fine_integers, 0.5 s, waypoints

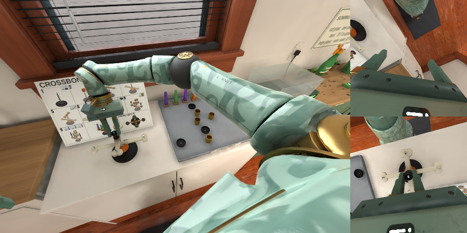R 521 -29 147, -35 13 -93, 33 95 1, 22. L 352 240 263, 0 0 -100, -45 89 0, 110. Base. Head -37 48. Camera 154 -47 552, 54 -40 -74, -60 -80 0
52146,-2945,14728,-4538,-27283,-1053,2157,35207,24006,26250,7263,-30553,17,11000,0,0,0,-6388,8334

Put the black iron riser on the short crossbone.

52140,-2917,13499,-4538,-27294,-1067,6158,35201,24005,26252,7264,-30554,15,11000,-4,4,1,-6375,8338
